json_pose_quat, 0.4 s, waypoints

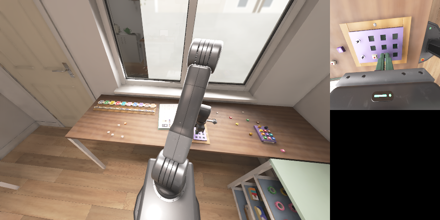R 412 -187 37, 0 0 -100, -100 1 0, 3. Base. Camera -88 7 739, 71 7 -70, 10 -100 0
{"arm": {"position": [0.412, -0.187, 0.037], "rotation": [0.001, 0.704, -0.710, -0.002], "gripper": 0.003}, "base": [0.000, 0.000, 0.000]}

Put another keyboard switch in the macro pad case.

{"arm": {"position": [0.411, -0.186, 0.022], "rotation": [0.001, 0.704, -0.710, -0.001], "gripper": 0.000}}
